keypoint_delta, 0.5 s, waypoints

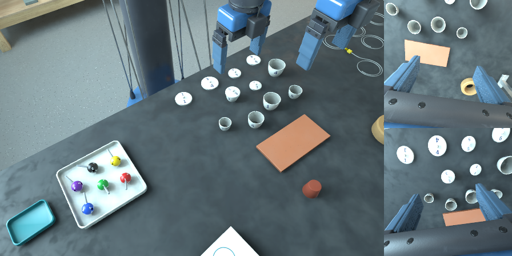R 92 405 477, 0 100 0, 82 0 57, 94. L 247 353 429, 0 100 0, 82 0 57, 94. Camera 548, -2 82 58, 100 2 0

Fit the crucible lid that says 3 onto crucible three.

done
